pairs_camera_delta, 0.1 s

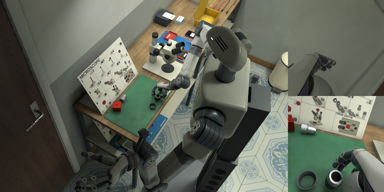R 89 6 1755, -29 75 59, -69 -59 42, 57, tips 15 11 124, 23 83 126, 6 83 126, -10 40 66, -21 39 60. L -177 211 790, -98 -13 -17, -7 -53 84, 96, tips 15 12 123, 21 -106 124, 4 -106 125, -13 -107 122, -28 -104 102. Base. Camera 2241, 4 -61 -79

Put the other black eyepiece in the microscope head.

R: position x=+0 y=+0 z=+0 rotation rx=+0.2 ry=+0.3 rz=-0.3 grip=+1 thumb thumb_x=+0 thumb_y=+0 thumb_z=+0 index index_x=+0 index_y=+1 index_z=+0 middle middle_x=+0 middle_y=+0 middle_z=+0 ring ring_x=+0 ring_y=+0 ring_z=+0 little little_x=+0 little_y=+1 little_z=+0 | L: position x=+0 y=+0 z=+0 | base forward=+0 left=+0 turn_left=+0.0
